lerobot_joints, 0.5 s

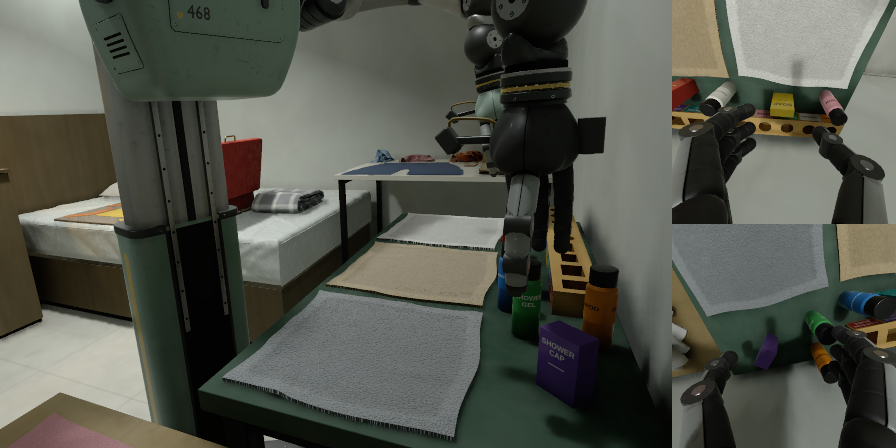R joints 98 2 -115 76 -67 12 66, 567 19 973, 3 2 -100, -15 99 1, 108, tips 0 -65 146, 23 62 147, 0 62 147, -23 62 147. L joints 7 104 -24 130 -62 -10 54, 377 458 1006, 20 7 -98, -31 95 0, 66, tips 0 43 145, 23 -41 146, 0 -41 146, -23 -41 146. Torso joints 827. Base. Camera 699 -411 1121, -65 71 -25, 75 66 -5
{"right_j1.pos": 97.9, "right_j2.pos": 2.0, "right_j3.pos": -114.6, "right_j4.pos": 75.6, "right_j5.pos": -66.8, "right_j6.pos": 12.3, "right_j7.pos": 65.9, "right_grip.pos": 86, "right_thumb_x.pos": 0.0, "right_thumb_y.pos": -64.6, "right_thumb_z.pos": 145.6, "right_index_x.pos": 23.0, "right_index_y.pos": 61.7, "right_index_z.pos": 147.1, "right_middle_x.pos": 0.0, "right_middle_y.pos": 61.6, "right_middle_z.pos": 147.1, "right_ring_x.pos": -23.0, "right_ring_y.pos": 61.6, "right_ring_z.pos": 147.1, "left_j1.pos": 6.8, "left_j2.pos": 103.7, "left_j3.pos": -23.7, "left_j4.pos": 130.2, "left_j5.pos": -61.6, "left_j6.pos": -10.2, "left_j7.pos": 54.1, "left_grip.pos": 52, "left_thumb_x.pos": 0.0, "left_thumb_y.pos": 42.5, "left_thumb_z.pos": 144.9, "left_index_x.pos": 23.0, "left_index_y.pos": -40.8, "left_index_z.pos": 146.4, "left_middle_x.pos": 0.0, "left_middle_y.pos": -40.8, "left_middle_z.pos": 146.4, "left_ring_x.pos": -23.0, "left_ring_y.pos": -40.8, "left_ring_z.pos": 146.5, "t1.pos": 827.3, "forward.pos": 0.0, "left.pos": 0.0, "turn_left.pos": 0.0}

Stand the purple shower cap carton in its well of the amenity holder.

{"right_j1.pos": 99.2, "right_j2.pos": 5.0, "right_j3.pos": -117.3, "right_j4.pos": 78.1, "right_j5.pos": -60.8, "right_j6.pos": 11.7, "right_j7.pos": 48.5, "right_grip.pos": 61, "right_thumb_x.pos": 0.0, "right_thumb_y.pos": -51.7, "right_thumb_z.pos": 144.3, "right_index_x.pos": 23.0, "right_index_y.pos": 40.6, "right_index_z.pos": 146.4, "right_middle_x.pos": 0.0, "right_middle_y.pos": 40.6, "right_middle_z.pos": 146.4, "right_ring_x.pos": -23.0, "right_ring_y.pos": 40.6, "right_ring_z.pos": 146.4, "left_j1.pos": 6.8, "left_j2.pos": 103.7, "left_j3.pos": -23.8, "left_j4.pos": 130.1, "left_j5.pos": -61.5, "left_j6.pos": -10.2, "left_j7.pos": 54.1, "left_grip.pos": 53, "left_thumb_x.pos": 0.0, "left_thumb_y.pos": 43.0, "left_thumb_z.pos": 144.9, "left_index_x.pos": 23.0, "left_index_y.pos": -41.6, "left_index_z.pos": 146.5, "left_middle_x.pos": 0.0, "left_middle_y.pos": -41.6, "left_middle_z.pos": 146.5, "left_ring_x.pos": -23.0, "left_ring_y.pos": -41.6, "left_ring_z.pos": 146.5, "t1.pos": 827.3, "forward.pos": 0.0, "left.pos": 0.0, "turn_left.pos": 0.0}
